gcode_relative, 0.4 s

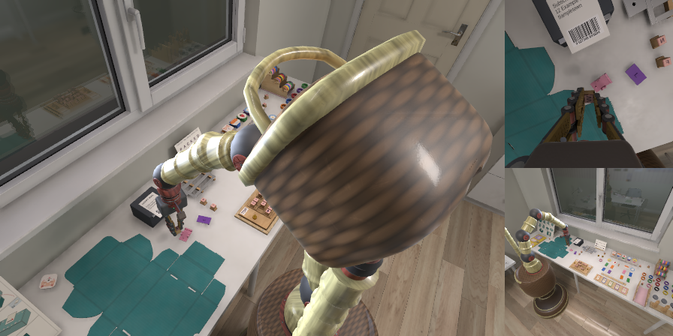R 561 148 100, 0 1 -100, -7 -100 -1, 17. Base. Camera -57 392 1085, 50 -48 -72, -64 -77 7

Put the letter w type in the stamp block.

G91 G1 X-16.7 Y-112.2 Z1.0 A0.0 B0.2 C-17.7 S11.6
